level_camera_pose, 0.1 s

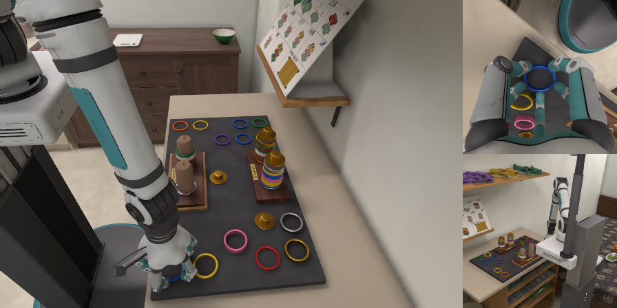R -122 611 282, 0 100 0, 21 0 98, 55, tips 0 -35 147, 35 -11 147, 21 29 147, -20 29 147, -34 -11 147. Base. Camera 1464, 2 67 74, 100 -3 0
R469653321500600500521500598055t500500500i500500500m500500500r500500500l500500500 B500500500

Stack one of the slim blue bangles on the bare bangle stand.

R469653321500600500521500598040t500502500i496501500m499498499r502496500l504501500
